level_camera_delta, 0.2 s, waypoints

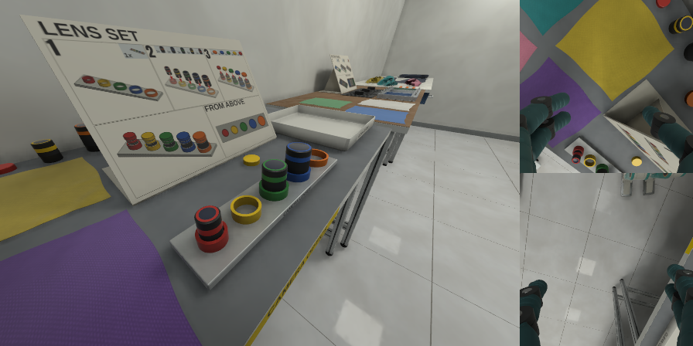R 382 -46 98, 0 100 1, -94 0 34, 126, tips 0 -75 146, 12 74 147, -12 74 147. L -367 -45 216, 0 100 1, -7 -1 100, 79, tips 0 49 145, 12 -48 147, -12 -47 147. Base. Head 20 32. Camera 209, 0 53 85, 100 0 0

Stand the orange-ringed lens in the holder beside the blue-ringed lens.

R500500500 L477506510500483500501t500500500i500499500m500500500 E499500
